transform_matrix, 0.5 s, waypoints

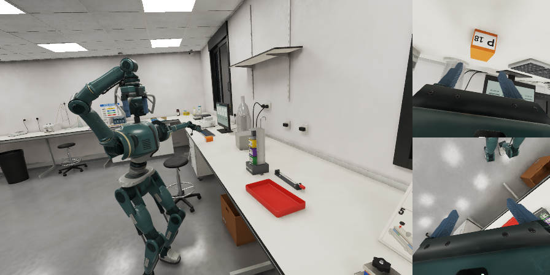R 321 -303 1392, 0 0 -100, 0 100 0, 110. L 116 903 1003, 57 56 -60, -71 71 -1, 80. Base. Camera 969 -1011 1463, -39 89 -24, 92 38 -9
right matrix: -1.000 0.000 0.000 0.321 0.000 1.000 0.001 -0.303 0.000 0.001 -1.000 1.392; gripper: 0.110
left matrix: -0.424 -0.706 0.567 0.116 -0.429 0.708 0.561 0.903 -0.798 -0.006 -0.603 1.003; gripper: 0.080
base: 0.000 0.000 0.000

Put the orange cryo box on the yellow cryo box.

right matrix: -1.000 0.000 0.000 0.320 0.000 1.000 0.000 -0.302 0.000 0.000 -1.000 1.392
left matrix: -0.429 -0.697 0.575 0.128 -0.416 0.717 0.559 0.908 -0.802 0.000 -0.598 0.954; gripper: 0.070
